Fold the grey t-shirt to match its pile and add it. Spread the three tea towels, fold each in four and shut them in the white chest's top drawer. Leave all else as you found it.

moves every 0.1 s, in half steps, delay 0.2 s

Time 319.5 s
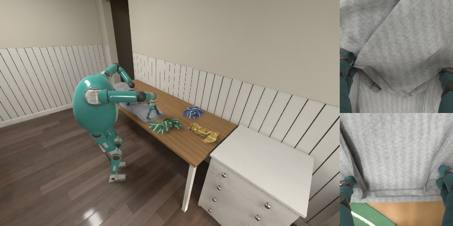C532 R463717577500600501570500572126t500425645i512574646m488574646e448629509 L394717644500600499569501572126t500574645i512426647m488427647e343616680

hold
L497504503m500501500
Lt500500499
Li500501501m500500499
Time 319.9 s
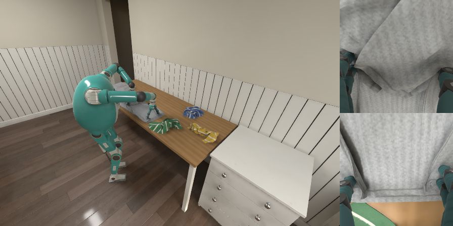C532 R463717577500600501570500572126t500425646i512574646m488574647e448629509 L394717644500600499569501572126t500575646i512427646m488426647e343616680

hold
Li500501501
Li500501501
hold
Rt500500501i500499501 Li500500501
Rt500500501
Rt500501500m500500501 Lt500499501
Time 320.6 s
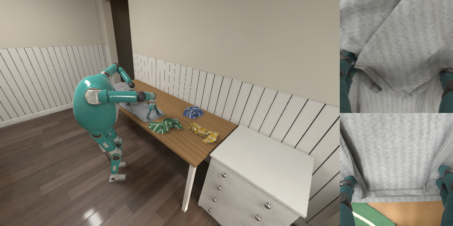C532 R463717577500600501570500572126t500425646i512574646m488574647e448629509 L394717644500600499569501572126t500575645i512427647m488426646e343616680

Rt500501499 Li500501500
hold
Rm500499500 Li500500499
hold
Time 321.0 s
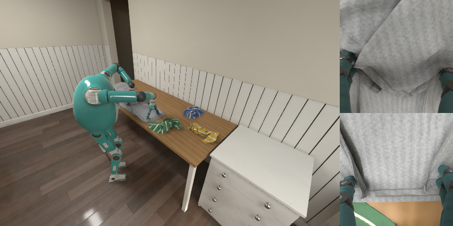C532 R463717577500600501570500572126t500425645i512574647m488574647e448629509 L394717644500600499569501572126t500575645i512427647m488426646e343616680

L500498500500500500500
Ri500499500 L502492499
Rt500500501 L503484497
L504472499
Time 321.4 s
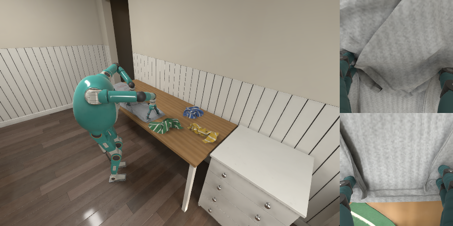C532 R463717577500600501570499572126t500425645i512574647m488574647e448629509 L394716644500600499569501572126t500575646i512426646m488426646e343616680

Ri500499500m500500499 L502464499t500501500
L498458501
Rt500501500 L497456503
L497458503
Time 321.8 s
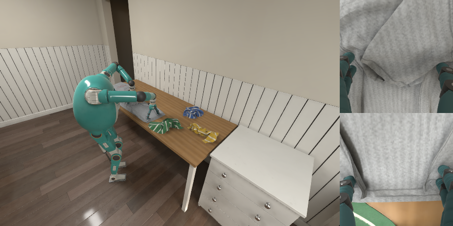C532 R463717577500600501570499572126t500425646i512573647m488573647e448629509 L394710644500600499569501572126t500575646i512427646m488426646e342613680

L497464503
L497468505500502500500
Rm500500501 L492472507
L489472509500502500500
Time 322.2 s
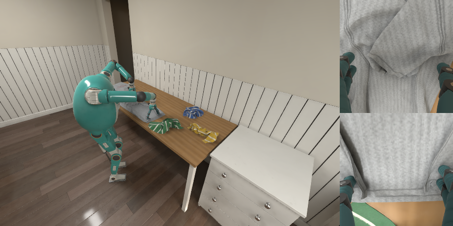C532 R463717577500600501570500572126t500425645i512574646m488574646e448629509 L394700645500600500570500572126t500576646i512427646m488426646e336607678

L488472513503504500500
Ri500499500 L487474516
L486474517500502500500
L483474520
